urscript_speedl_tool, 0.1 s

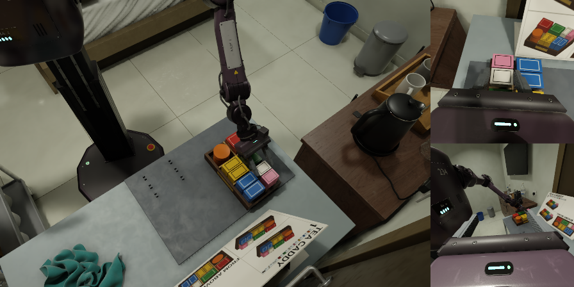R -507 538 394, 93 7 37, 36 11 -92, 110. L 184 913 424, 44 69 -58, -80 0 -61, 54. Base. Camera 1015, 2 87 49, 100 -2 0

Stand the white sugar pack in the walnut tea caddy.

speedl(in_tool([0.000, 0.000, 0.000, 0.00, 0.00, 0.00]), a=5) # right
rq_move(0) # right
speedl(in_tool([0.000, 0.000, 0.000, 0.00, 0.00, 0.00]), a=5) # left
rq_move(99) # left
set_base([0.000, 0.000, 0.00])
